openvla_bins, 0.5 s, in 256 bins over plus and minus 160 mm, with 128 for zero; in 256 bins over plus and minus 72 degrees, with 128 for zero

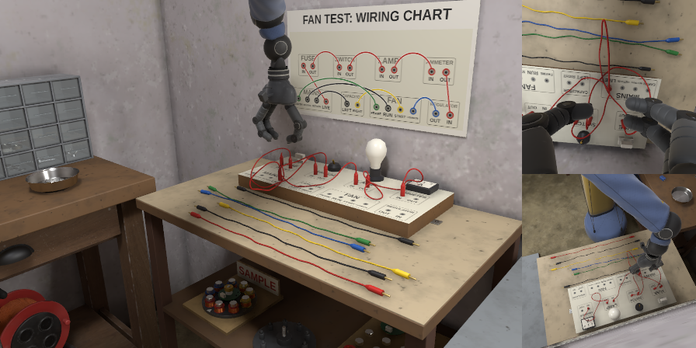R 58 -97 1328, 5 94 32, -74 -19 65, 46, tips 0 -35 158, 15 33 160, -15 34 160. Base. Camera 496, -4 -95 -32

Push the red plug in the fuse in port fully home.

128 123 143 131 137 128 45 128 135 128 128 121 128 128 121 128 128 128 128
